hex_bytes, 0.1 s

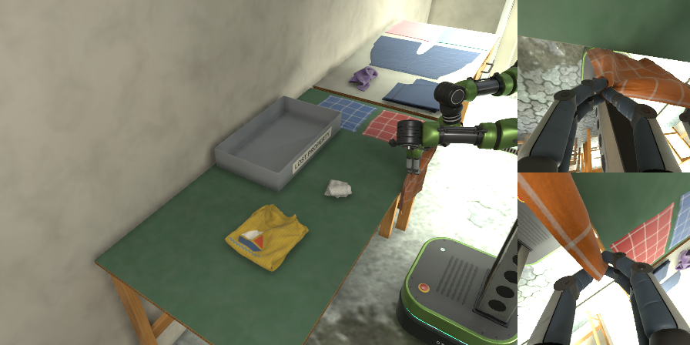R 633 883 1264, -7 88 47, -54 -43 72, 0, tips 0 -4 146, 12 4 148, -12 4 147. L 509 882 1097, 22 97 10, 49 -20 85, 0, tips 0 6 145, 12 -5 147, -12 -4 147. Base. Camera 1004, -3 62 78, 100 4 0

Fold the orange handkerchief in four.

83584C8568157FF7FBFFF800800800800800800800800800878805820800800800FFF800800800800800800800800800800800800
